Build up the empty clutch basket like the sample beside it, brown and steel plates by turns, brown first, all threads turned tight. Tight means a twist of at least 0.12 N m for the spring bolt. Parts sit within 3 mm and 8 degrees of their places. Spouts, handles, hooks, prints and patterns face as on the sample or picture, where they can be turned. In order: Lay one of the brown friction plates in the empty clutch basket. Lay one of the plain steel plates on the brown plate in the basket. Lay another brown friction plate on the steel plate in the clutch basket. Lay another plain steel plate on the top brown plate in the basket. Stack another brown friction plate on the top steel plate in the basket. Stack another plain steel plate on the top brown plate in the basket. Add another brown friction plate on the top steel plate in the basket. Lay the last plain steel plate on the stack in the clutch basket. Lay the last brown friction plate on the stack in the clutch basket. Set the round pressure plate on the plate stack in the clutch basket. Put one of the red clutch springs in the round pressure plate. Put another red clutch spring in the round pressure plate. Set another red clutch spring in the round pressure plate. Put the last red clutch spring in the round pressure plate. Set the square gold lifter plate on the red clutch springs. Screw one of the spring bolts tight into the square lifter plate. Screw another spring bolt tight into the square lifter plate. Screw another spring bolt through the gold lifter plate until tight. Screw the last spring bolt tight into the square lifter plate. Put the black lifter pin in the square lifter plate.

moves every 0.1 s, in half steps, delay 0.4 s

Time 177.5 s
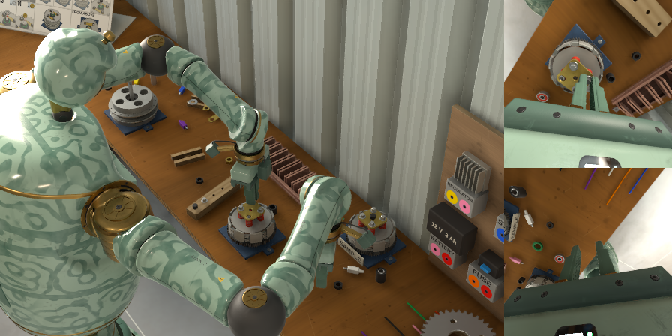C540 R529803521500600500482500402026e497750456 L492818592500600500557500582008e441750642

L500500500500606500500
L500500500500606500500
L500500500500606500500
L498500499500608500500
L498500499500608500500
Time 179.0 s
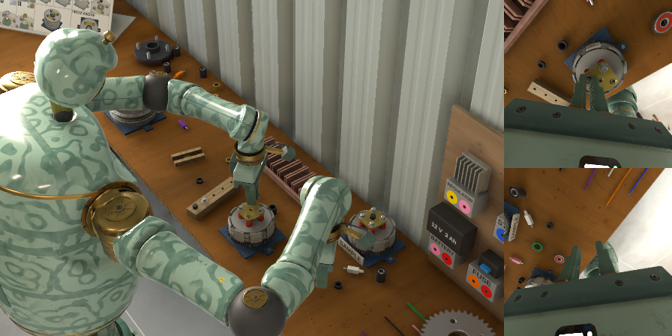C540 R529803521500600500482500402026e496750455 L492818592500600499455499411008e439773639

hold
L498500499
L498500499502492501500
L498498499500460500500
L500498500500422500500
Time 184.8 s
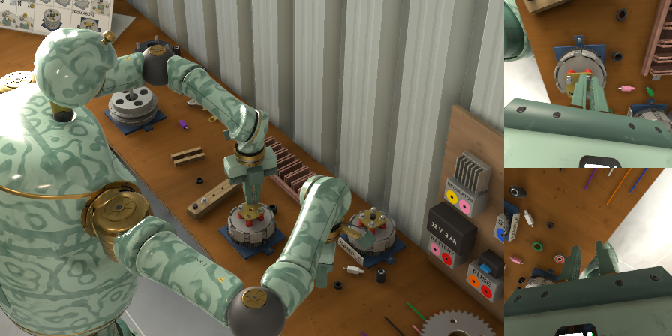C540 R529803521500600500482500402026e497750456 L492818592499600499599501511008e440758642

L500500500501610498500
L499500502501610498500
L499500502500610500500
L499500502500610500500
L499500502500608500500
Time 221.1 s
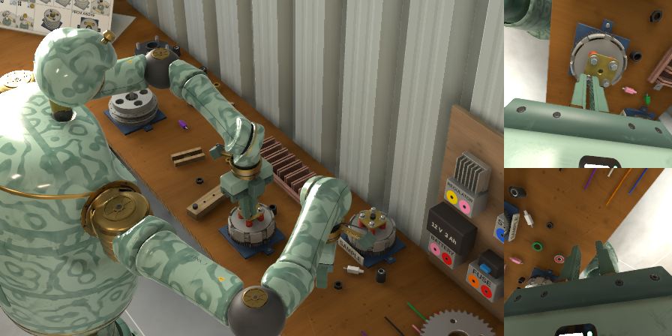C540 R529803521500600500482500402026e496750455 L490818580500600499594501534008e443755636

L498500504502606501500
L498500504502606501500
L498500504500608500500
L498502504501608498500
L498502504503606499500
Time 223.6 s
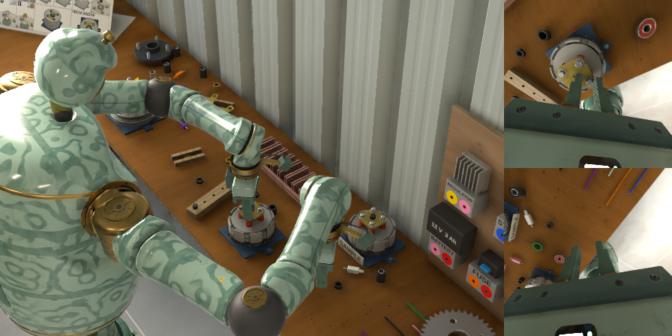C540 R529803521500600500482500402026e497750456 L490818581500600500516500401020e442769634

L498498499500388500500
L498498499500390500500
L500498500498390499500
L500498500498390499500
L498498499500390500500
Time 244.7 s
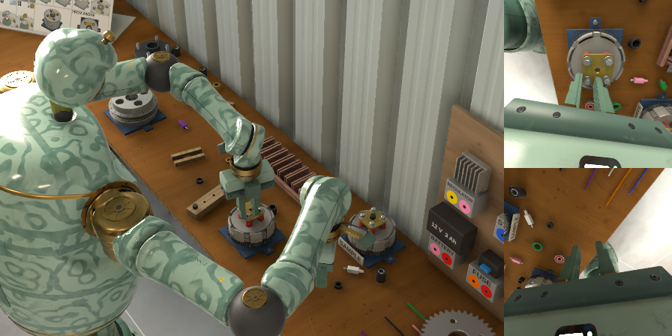C540 R529803521500600500482500402026e497750456 L490818581499600500578501563020e443754635

L498498499500390500500
L498498499500388500500
L500498500498388499500
L500498500498390499500
L498500499500394500500
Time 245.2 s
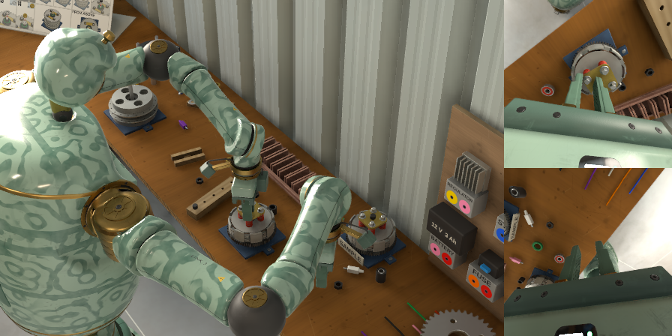C540 R529803521500600500482500402026e497750456 L490818581499600500485500599020e444744634

L498498499500406500500
L500498500500424500500
L500498500500456500500
hold
L498500499500498500500
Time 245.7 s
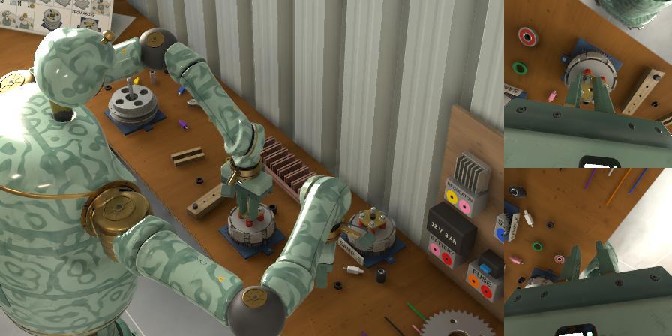C540 R529803521500600500482500402026e497750456 L490818581499600500410500544020e444735629

L498500499500500500480
hold
hold
hold
hold
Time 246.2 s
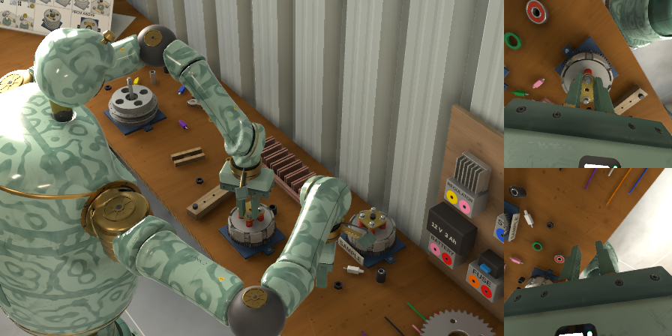C540 R529803521500600500482500402026e497750456 L490818581499600500405499532008e444734628

hold
L497498501500534500500
L497498501500568500500
L497498501500590500500
L497498501500604500500
L497498501500610500500
L497498501500610500500
L497498501500610500500
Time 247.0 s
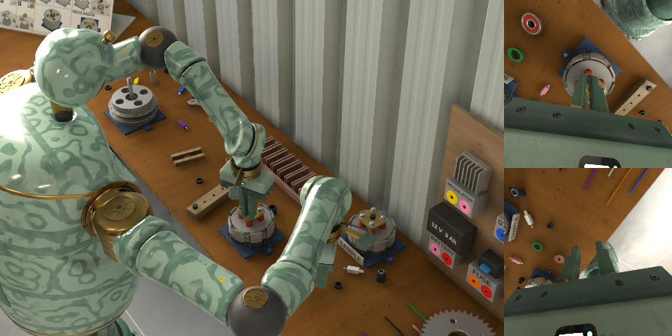C540 R529803521500600500482500402026e496750455 L490818581499600500421500562008e444738631

L497498501500610500500
L497498503502610501500
L497498503502610501500
L497498503502610501500
L497498503502610501500
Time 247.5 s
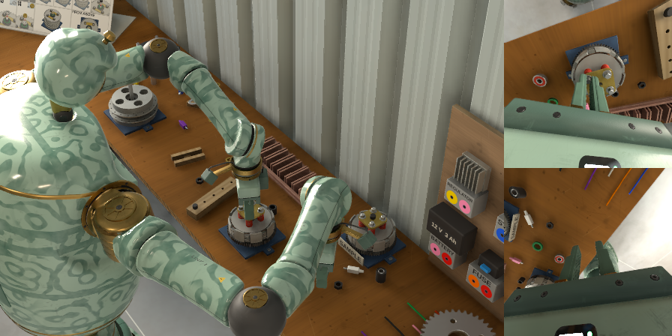C540 R529803521500600500482500402026e496750455 L490818580500600499522501598008e444748635

L498498504502610501500
L498498504502610501500
L498498504502610501500
L498498504502610501500
L498500504502610501500
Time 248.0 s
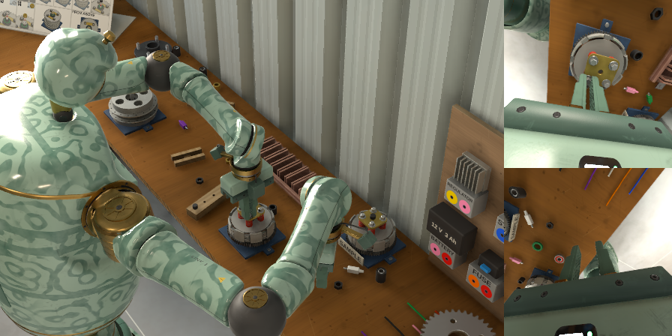C540 R529803521500600500482500402026e496750456 L490818580500600499595501531008e443757636

L498500504500610500500
L498500504500610500500
L498500504502610501500
L498500504502610501500
L498500504500610500500
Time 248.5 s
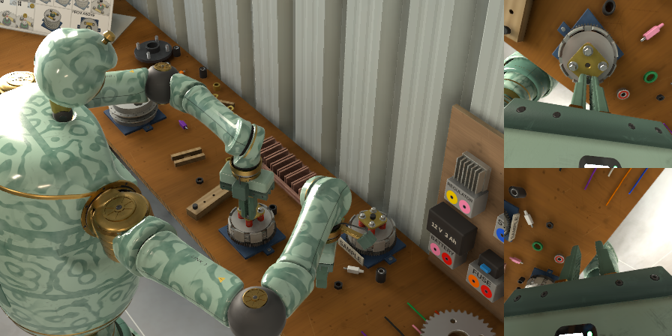C540 R529803521500600500482500402026e496750456 L490818580499600499581500442008e442766635

L498500504500610500500
L498500504500608500500
L498500504500598500500
L499500502500584500500e496526490
L499500502501558498500
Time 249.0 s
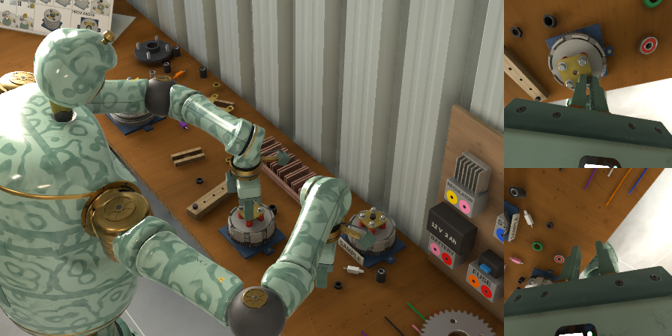C540 R529803521500600500482500402026e497750456 L490818580499600499492499400008e441773633

L499500502501530498512
L499500502500512500500
hold
hold
L498498499500494500500
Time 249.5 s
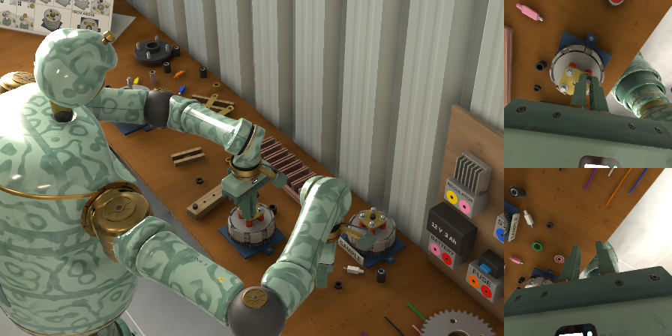C540 R529803521500600500482500402026e497750456 L490818580500600499426499432008e440778631

L498498499500462500500
L500498500500428500500
L500498500500410500500
L498500499500404500500e503478508
L498498499500400500500
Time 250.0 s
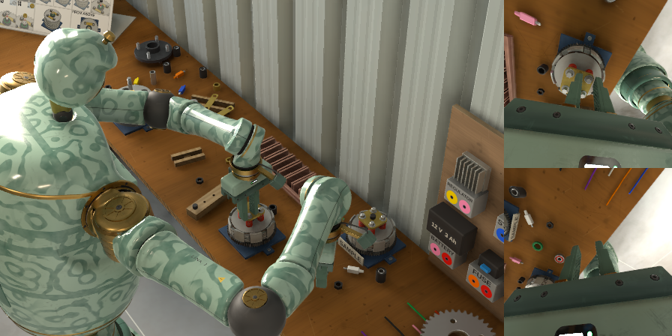C540 R529803521500600500482500402026e497750456 L490818581499600499433499426020e440777632

L500498500500400500500
L499498502500400500500
L499498502500400500500
L498498499500400500500
L498500499500402500500
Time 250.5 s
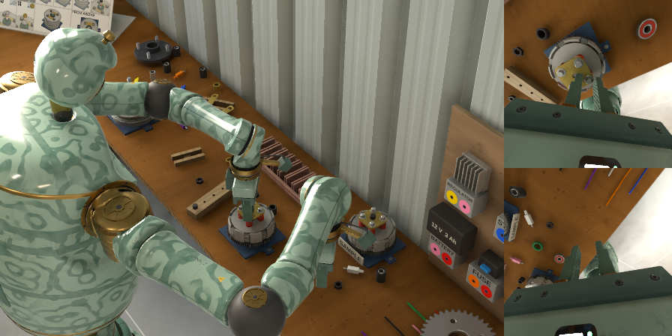C540 R529803521500600500482500402026e497750456 L490818581499600500507500400020e442770634

L500500500500414500500e504482502
L500498500500432500500
L498498499500460500500
hold
hold
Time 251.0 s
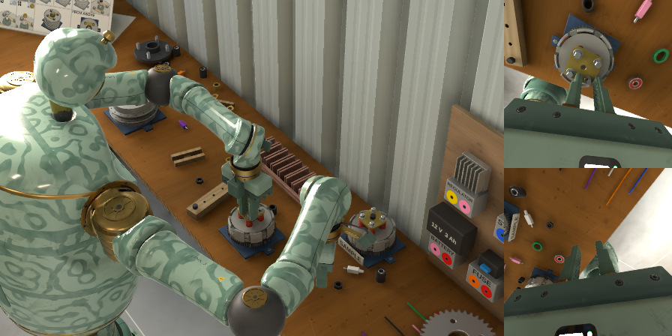C540 R529803521500600500482500402026e497750456 L490819581499600500584500445020e443763636

L500500500500500500480
hold
hold
hold
hold
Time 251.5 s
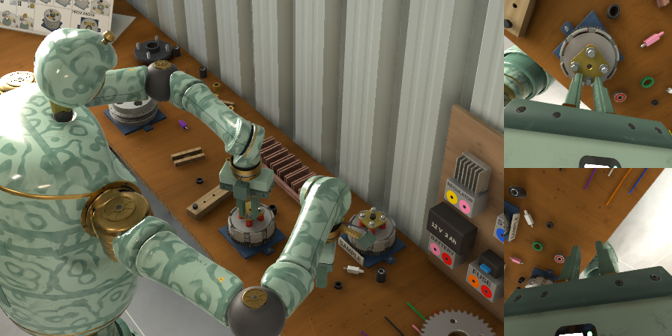C540 R529803521500600500482500402026e497750456 L490818581499600500595501467020e443762636

hold
L498498499500524500500
L498498499500550500500
L497498501500566500500
L496498500500576500500
L496498500500580500500
L496498500500578500500
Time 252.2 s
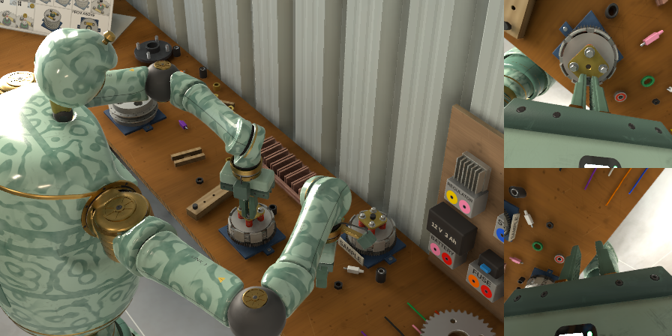C540 R529803521500600500482500402026e497750456 L490818581499600500587500451008e443763636

L496498500502572501500
L496498500502564501500
L495498502500562500500
L495498502500564500500
L495498502501562503500e497522492
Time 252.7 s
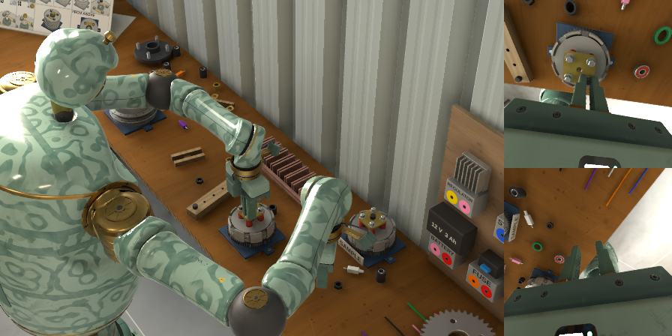C540 R529803521500600500481500402026e497750455 L490818581500600500540500409008e442769635

L495498502501558503500
L495498502502554501500
L494498504502550501500
L496498505502548501500
L496498505502546501500
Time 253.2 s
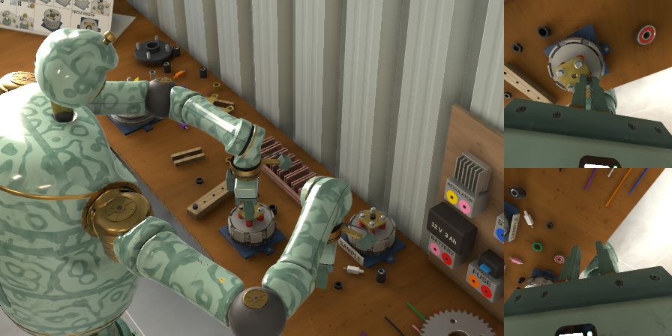C540 R529803521500600500482500402026e497751455 L490818580500600499478499402008e441774633

L496500505502544501500
L496500505502542501500
L497498501500496500500
hold
hold
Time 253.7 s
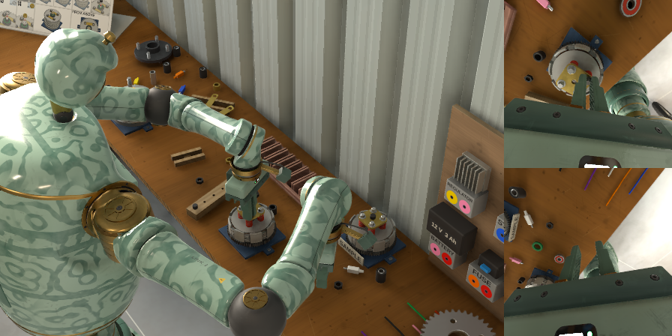C540 R529803521500600500482500402026e497750456 L490818580500600499439500421008e441777632

hold
hold
L499498502500510500500
L499498502500520500500
L499498502500518500500
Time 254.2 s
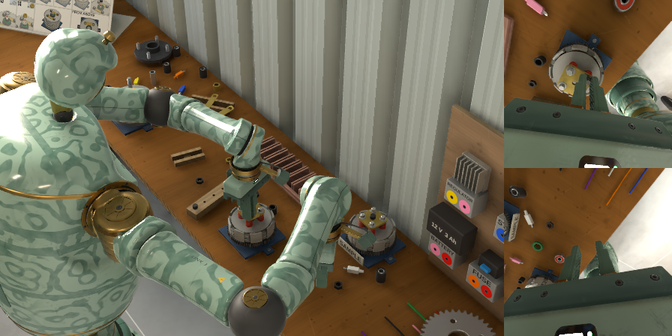C540 R529803521500600500482500402026e497751456 L490818580500600499440499420008e441777632

hold
hold
L500498500501502498512
hold
hold
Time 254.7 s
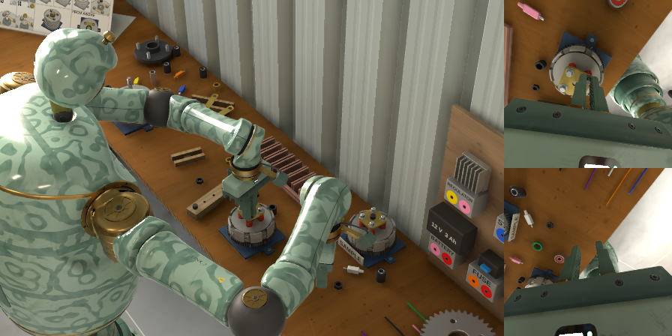C540 R529803521500600500482500402026e497750456 L490818580500600499432499426008e441777632

hold
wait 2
L498486499
L495472502500496500500
L485460511500482500500
L469456522499464502500
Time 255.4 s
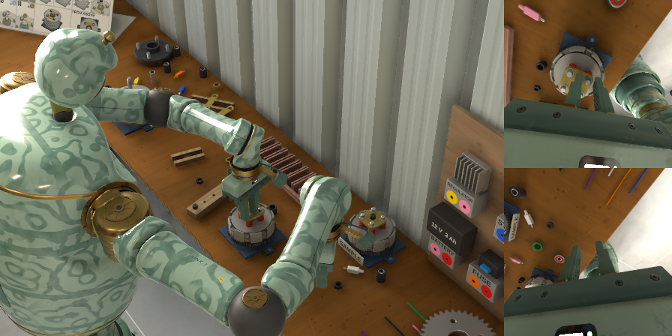C540 R529803521500600500482500402026e497750456 L490818580501600499432500427020e441777632

L446470538499438502500
L427490552500416500507
L418508559500408500500e454474587
L418518557499408502500e448484580
L424532555499410502500e447494571
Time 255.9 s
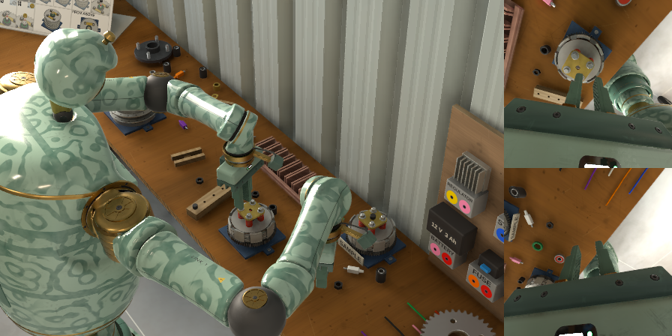C540 R529803521500600500482500402026e497750456 L482809587501600500462500408020e439768641

L429546551499416502500
L441560543499432502500
L457566532499452502500
L475554518501472503500
L491536507501488503500
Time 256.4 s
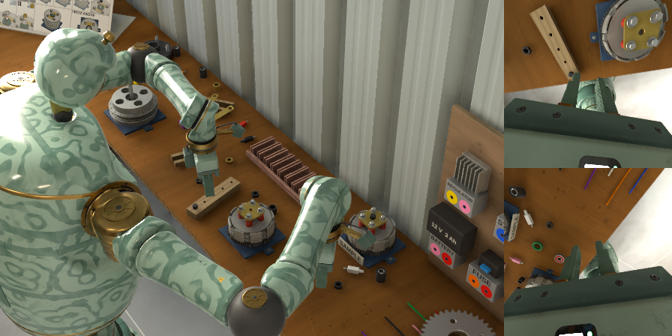C540 R529803521500600500481500402026e497751455 L463816600501600500535500406027e426765662

L497518501
L498506499
hold
hold
L498508499
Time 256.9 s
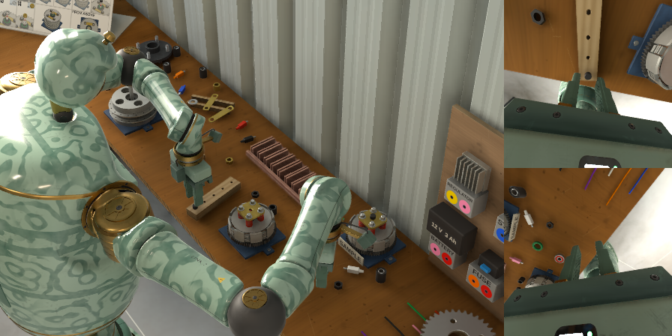C540 R529803521500600500482500402026e497751455 L457828605499600500557500418027e419772666

L499518497
L498520499
L498518499
hold
hold
hold
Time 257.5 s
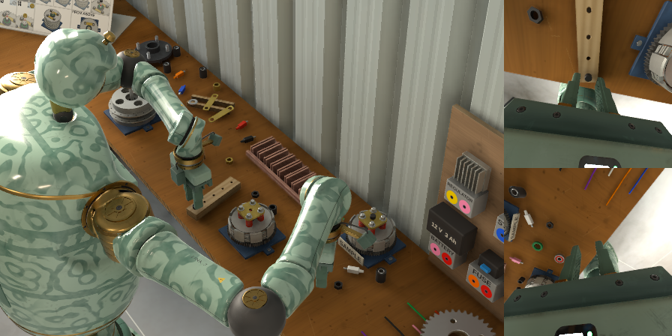C540 R529803521500600500482500402026e497751456 L457831604499600500557501418027e419774666

L500500500501500498481
hold
hold
hold
hold
